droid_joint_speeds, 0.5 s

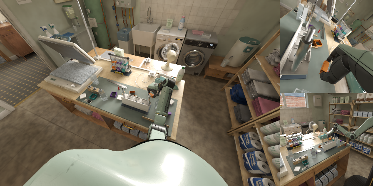R joints -13 28 85 31 -91 -52, 642 248 111, 1 0 -100, 31 95 0, 23, tips 20 27 148, 20 83 150, 8 54 76, -14 52 67. Torso joints 728. Base. Camera 95 40 842, 54 33 -78, 53 -85 0

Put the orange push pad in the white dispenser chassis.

[-0.13, 0.07, -0.10, 0.19, -0.32, -0.55, 0.93, 0.000, 0.000, 0.000, 0.000, 0.000, 0.000, 0.000, 0.000, 0.000, 0.000, 0.000, 0.000, 0.000, 0.000, 0.000, 0.000]
